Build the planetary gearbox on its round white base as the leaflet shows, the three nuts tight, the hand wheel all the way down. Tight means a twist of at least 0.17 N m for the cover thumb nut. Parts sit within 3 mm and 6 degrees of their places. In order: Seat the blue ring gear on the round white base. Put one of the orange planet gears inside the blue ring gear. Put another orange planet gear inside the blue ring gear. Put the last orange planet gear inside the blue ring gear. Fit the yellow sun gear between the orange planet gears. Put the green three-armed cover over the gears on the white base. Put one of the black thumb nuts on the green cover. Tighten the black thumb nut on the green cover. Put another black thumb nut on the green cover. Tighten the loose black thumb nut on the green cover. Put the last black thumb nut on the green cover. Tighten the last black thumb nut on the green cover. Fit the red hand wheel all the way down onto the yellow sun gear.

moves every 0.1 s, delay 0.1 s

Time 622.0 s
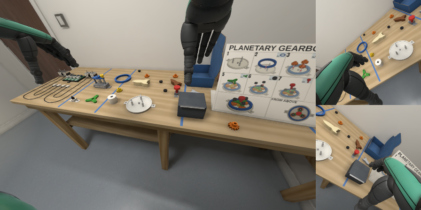C541 R514524312500600500525500597096t515488623i521606624m504606625r487607622l472604602e586496257 L418524328500600500474500403096t515512623i521394624m504394625r487393622l472396602e372532256

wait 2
Li501500500r500511501l500502501
Li502500500m501500500r500542494l502524507
Li502500500m502500500r502563467l506554496
Lr503551448l507561468
Ll505539455
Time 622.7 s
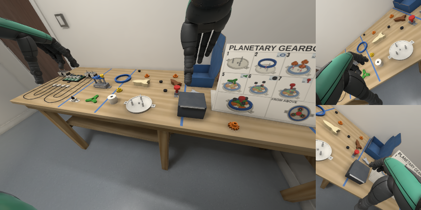C541 R514524312500600500525500597096t515488623i521606624m504606625r487607622l472604602e586496257 L418524328500600500474500403096t515512623i523395624m505394625r488437614l474423609e372532256

Ll501511465
Ll500499484
Li501502501r500499495l500499494
L497500501t500494501i501509501m500506500l501500497
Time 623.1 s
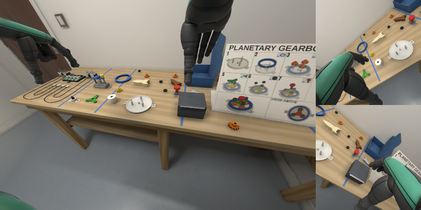C541 R514524312500600500525500597096t515488623i521606624m504606625r487607622l472604602e586496257 L418524328500600500474500403096t515512623i523394624m506394625r490461571l478461563e372532256

L492500502t500489501i500514501m500512500
L486500504500501500500t500489501i500512500m500512500
L482499505t500488500i500510500m500512500
L483499505500501501500t500487500i500511500m500512500
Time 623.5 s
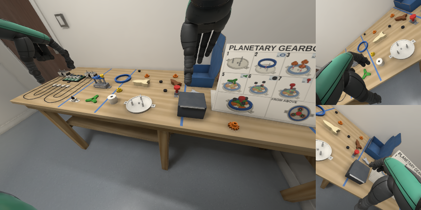C541 R514524312500600500525500597096t515488623i521606624m504606625r487607622l472604602e586496257 L415524329501600500473500404081t515502624i524408626m506404625r490460566l479461560e372533256

L487499503t500487500i500512500m500512500
L493500502t500487500i500511500m500512500
L498500501500500500500t500489500i500512500m500512500
L500500500t500490500i500505500m500512500
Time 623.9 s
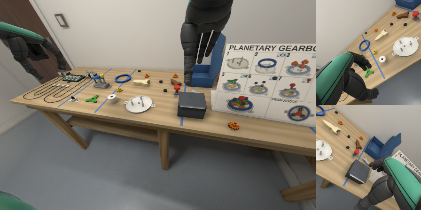C541 R514524312500600500525500597096t515488623i521606624m504606625r487607622l472604602e586496257 L409524331500600500473500404052t515487624i524422626m506419625r490460566l479461560e372534256

Lt500492500i500506500m500505500
Lt500498500m500504500
Lt500497500 B501502497
Lt500495499i500504499m500505499r500500499l500500499 B504509487
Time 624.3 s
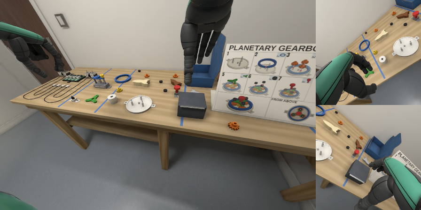C541 R514524312500600500525500597096t515488623i521606624m504606625r487607622l472604602e586496257 L409524331500600500473500404033t515477624i524430626m506429625r490460566l479461560e372534256

Lt500499500i500500499m501501500 B509520473
Lt500500501i500499500 B514531458
Lt500501500 B518540446
Lm500499500 B522546436
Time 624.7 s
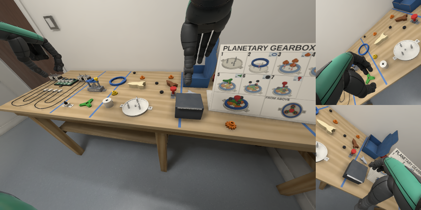C541 R514524313500600500525500597096t515488623i521606624m504606625r487607622l472604602e585496257 L409523331500600501472500404029t515476624i524431625m507432625r490460566l479461559e371534257

B525550429
B526552426
R501500501 B525551427
B523548432
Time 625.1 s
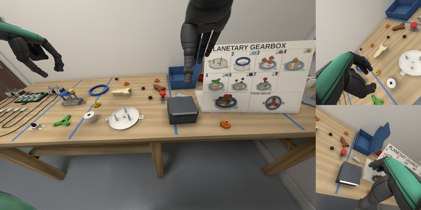C541 R514524313500600500525500597096t515488623i521606624m504606625r487607622l472604602e586496257 L409524331500600500473500404030t515475624i524430625m507431625r490460566l479461559e372534256

B521543440
B517536451
B512526463
B506515478
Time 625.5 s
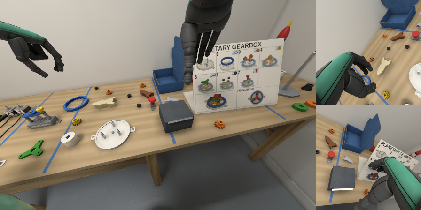C541 R514524312500600500525500597096t515488623i521606624m504606625r487607622l472604602e586496256 L409524331500600500473500404030t515475624i524430625m507431625r490460566l479461559e373534255

hold
hold
hold
hold
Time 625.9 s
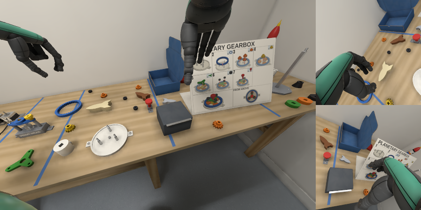C541 R514524312500600500525500597096t515488623i521606624m504606625r487607622l472604602e586496257 L409524331500600500473500404030t515475624i524430625m507431625r490460566l479461559e372534256

hold
hold
L500499499
hold
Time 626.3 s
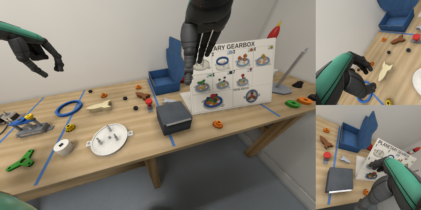C541 R514524312500600500525500597096t515488623i521606624m504606625r487607622l472604602e586496257 L409524331500600500473500404030t515475624i524430625m507431625r490460566l479461559e372534256

hold
hold
L491500502
L481500505
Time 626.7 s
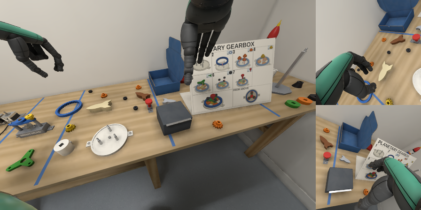C541 R514524312500600500525500597096t515488623i521606624m504606625r487607622l472604602e586496257 L409524331500600500473500404030t515475624i524430625m507431625r490460566l479461559e372534256

L468504509500501500500
L458508512
L453514513500502500500
L452519514500502500500
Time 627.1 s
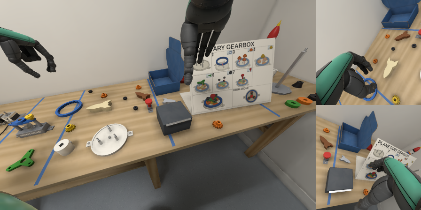C541 R514524312500600500525500597096t515488623i521606624m504606625r487607622l472604602e585496257 L397525334500600500472500404030t515475624i524430625m507431625r490460566l479461559e372537256

L454524513500502501500
L456528512500502501500
L460532511500502501500
L462536511500502501500
